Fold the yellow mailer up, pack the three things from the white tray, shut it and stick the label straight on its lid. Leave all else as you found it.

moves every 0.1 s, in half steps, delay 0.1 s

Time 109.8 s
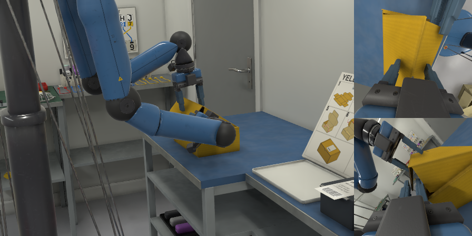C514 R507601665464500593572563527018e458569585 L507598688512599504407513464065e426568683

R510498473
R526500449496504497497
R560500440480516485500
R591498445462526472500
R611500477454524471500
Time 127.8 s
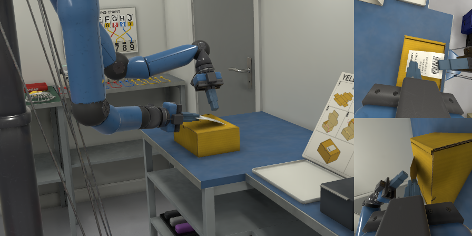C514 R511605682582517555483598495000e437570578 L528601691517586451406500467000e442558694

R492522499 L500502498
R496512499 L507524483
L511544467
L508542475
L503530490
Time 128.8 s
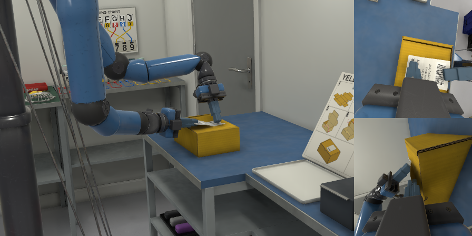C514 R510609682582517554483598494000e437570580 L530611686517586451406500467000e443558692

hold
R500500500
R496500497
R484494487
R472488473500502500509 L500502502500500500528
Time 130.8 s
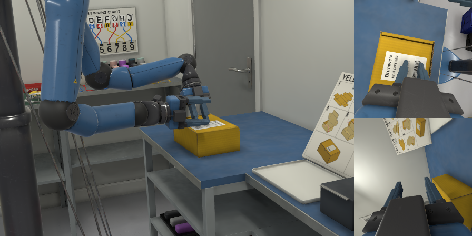C514 R519590639595508531489599508060e422566555 L515612681518585451406501467028e428565688

hold
R504502503
hold
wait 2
L497484508500500502503
L493458519500500502516
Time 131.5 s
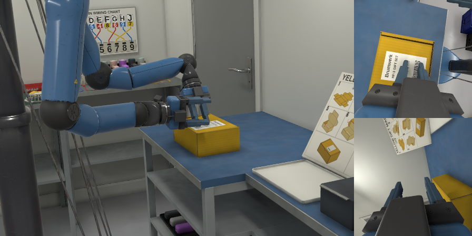C514 R519590639595508531489599508060e423566555 L515612681518585451406501467028e428565688

L486442540500500502500
L475440559500500502529
L469438572
L466438580500500498515
L465440582506494489500
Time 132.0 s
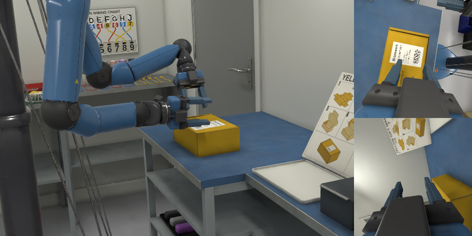C514 R519590639595508531489599508060e423566555 L510597694517585451406500466057e428564692

L468446576509488481500
L479468547504490486500
L492490515501496494500
L500500500
hold
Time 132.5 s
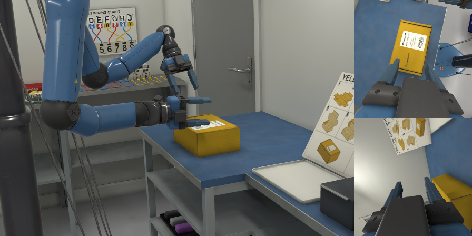C514 R519590639595508531489599508060e423566555 L504586709530585456409511460070e424565695

hold
hold
hold
hold
hold
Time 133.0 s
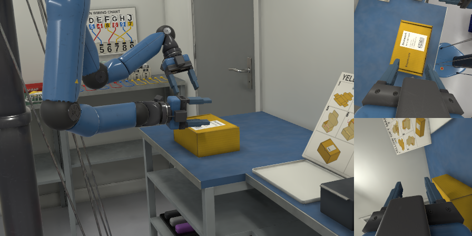C514 R519590639595508531489599508060e423566555 L504587709529585456409511461070e424565695

hold
hold
hold
hold
hold
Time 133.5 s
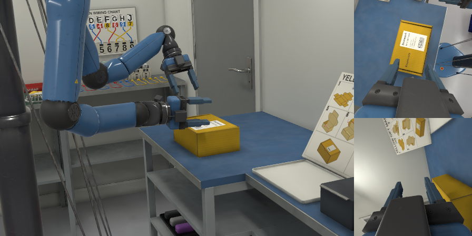C514 R519590639595508531489599508060e423566555 L504587709529585456409511461070e424565695

hold
hold
hold
hold
hold
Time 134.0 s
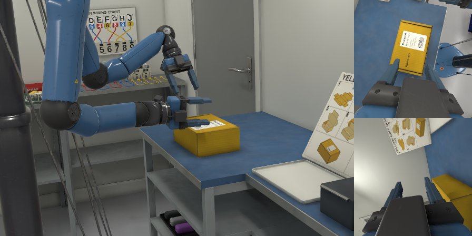C514 R519590639595508531489599508060e423566555 L504586709530585456409511461070e424565695

done
